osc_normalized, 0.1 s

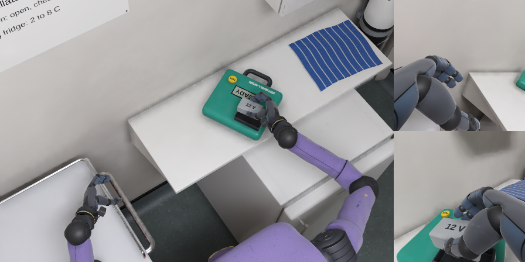R 623 -419 1030, 71 38 -59, 56 -82 14, 39, tips 17 13 106, 26 67 107, 7 67 107. L 601 150 1064, 1 -82 -58, -100 0 -1, 65, tips 16 0 106, 26 -80 107, 7 -80 107. Camera -53 322 2676, 38 -28 -88, -55 -83 3

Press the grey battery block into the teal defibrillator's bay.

[-0.032, 0.007, -0.013, 0.011, -0.027, -0.014, 0.42, 0.000, 0.000, 0.000, 0.000, 0.000, 0.000, 0.000, 0.000, 0.000, 0.000, 0.000, 0.000, 0.000, 0.000, 0.000, -0.58, 0.000, 0.000, 0.000, 0.000, 0.000, 0.000, 0.000, 0.000, 0.000]
